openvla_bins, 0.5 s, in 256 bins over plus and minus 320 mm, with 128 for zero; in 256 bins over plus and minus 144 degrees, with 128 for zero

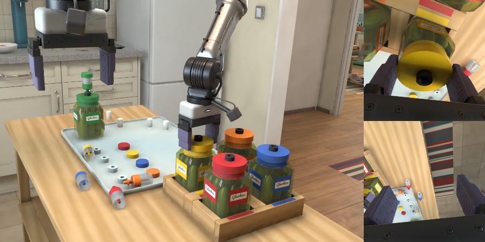R -167 -67 618, -4 95 32, -87 12 -47, 94. L 42 49 1009, -5 95 32, -78 17 -60, 77. Base. Camera 1330, 4 -95 -32

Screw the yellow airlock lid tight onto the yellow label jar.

128 128 128 128 128 128 255 128 128 128 127 161 139 193 128 128 128
